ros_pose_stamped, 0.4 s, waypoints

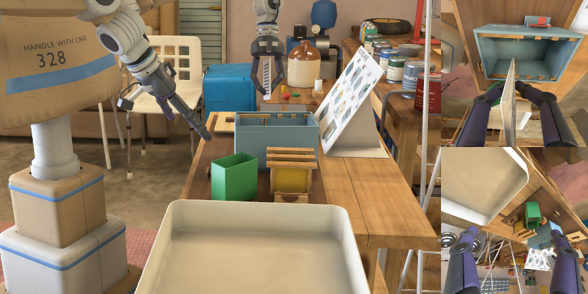R 475 -72 265, 26 48 -84, -88 47 0, 126, tips 0 -74 146, 0 74 147. L 439 391 225, 15 -28 -95, 83 56 -3, 0, tips 0 6 146, 0 -8 146. Base. Camera 1049 -942 608, -46 81 -35, 87 49 0
right_pose: {position: {x: 0.4751, y: -0.0723, z: 0.2646}, orientation: {x: -0.492, y: 0.824, z: 0.145, w: 0.242}}
right_gripper: {position: 0.1261}
right_thumb: {thumb_x: 0.0000, thumb_y: -0.0744, thumb_z: 0.1461}
right_index: {index_x: 0.0000, index_y: 0.0737, index_z: 0.1467}
left_pose: {position: {x: 0.4388, y: 0.3914, z: 0.2248}, orientation: {x: 0.462, y: 0.873, z: -0.088, w: 0.133}}
left_gripper: {position: 0.0000}
left_thumb: {thumb_x: 0.0000, thumb_y: 0.0064, thumb_z: 0.1456}
left_index: {index_x: 0.0000, index_y: -0.0080, index_z: 0.1460}
base: {forward: 0.0000, left: 0.0000, turn_left: 0.000}

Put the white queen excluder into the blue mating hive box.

right_pose: {position: {x: 0.4751, y: -0.0725, z: 0.2646}, orientation: {x: -0.492, y: 0.824, z: 0.145, w: 0.242}}
right_index: {index_x: 0.0000, index_y: 0.0736, index_z: 0.1468}
left_pose: {position: {x: 0.4334, y: 0.4018, z: 0.1002}, orientation: {x: 0.506, y: 0.862, z: -0.018, w: 0.012}}
left_thumb: {thumb_x: 0.0000, thumb_y: -0.0083, thumb_z: 0.1382}
left_index: {index_x: 0.0000, index_y: 0.0154, index_z: 0.1332}
base: {forward: 0.0000, left: 0.0001, turn_left: 0.000}
